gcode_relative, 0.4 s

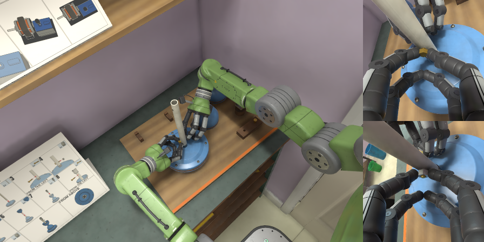R 554 -30 968, -36 75 -56, 82 -3 -57, 12, tips 18 -14 147, 18 14 146, -18 7 145, -18 -7 145. L 568 33 961, 23 -84 -49, -88 4 -48, 6, tips 18 10 146, 18 -12 146, -18 -4 145, -18 5 144. Base. Camera 130 231 1786, 50 -28 -82, -63 -77 -12

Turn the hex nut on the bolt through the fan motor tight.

T1 G91 G1 X0.0 Y0.0 Z0.0 A0.0 B0.0 C0.0 S16.1
T1 M100 (thumb) 0.0 -0.9 -0.2
T1 M100 (index) 0.0 3.3 0.3
T1 M100 (middle) 0.0 3.7 -0.3
T1 M100 (ring) 0.0 -3.7 -0.3
T2 G91 G1 X0.0 Y0.0 Z0.0 A0.0 B0.0 C0.0 S0.0
